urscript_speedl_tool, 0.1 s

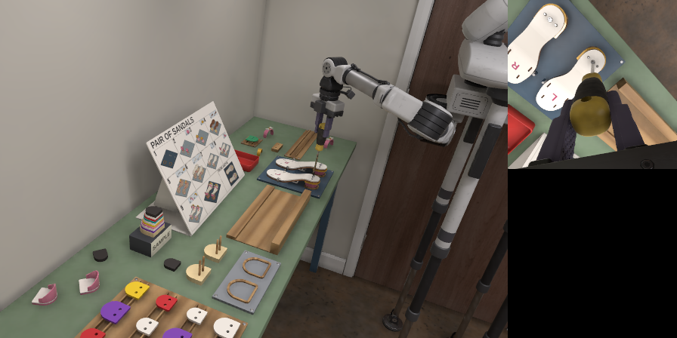R 295 532 1319, 0 100 0, 59 0 -81, 31. Base. Camera 761, 5 47 88, 99 -11 0

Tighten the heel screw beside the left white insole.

speedl(in_tool([0.000, 0.000, 0.000, 0.00, 0.00, -1.47]), a=5)
rq_move(205)
set_base([0.000, 0.000, 0.00])
